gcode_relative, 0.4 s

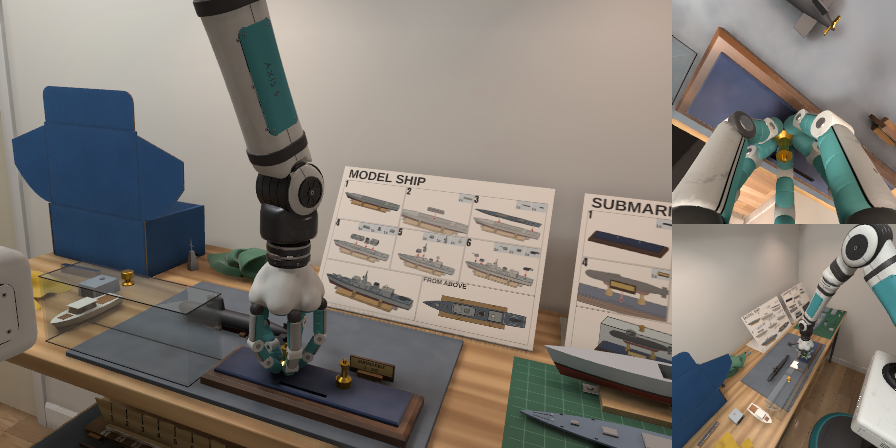R 500 -119 46, 0 0 -100, -17 -98 0, 15, tips 0 -16 146, 15 -7 146, 11 11 146, -8 14 145, -15 -3 146. Camera -43 -455 421, 87 43 -26, 45 -89 5

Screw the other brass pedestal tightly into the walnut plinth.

G91 G1 X0.6 Y0.2 Z-0.1 A0.0 B0.0 C-30.1 S0.6
M100 (index) 0.2 1.2 -0.7
M100 (middle) -3.0 2.7 -1.2
M100 (ring) -2.3 -0.4 0.6
M100 (little) 1.2 -2.7 -0.1
